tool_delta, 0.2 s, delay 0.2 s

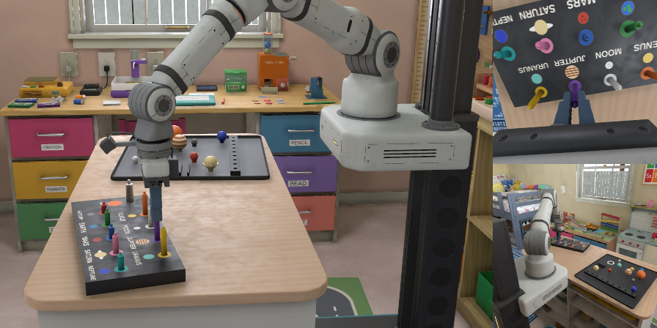R -175 470 1172, 0 100 0, -21 0 98, 9. Base. Camera 553, 0 30 95, 100 -1 0

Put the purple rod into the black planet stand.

R500500520500500500491 B500500500
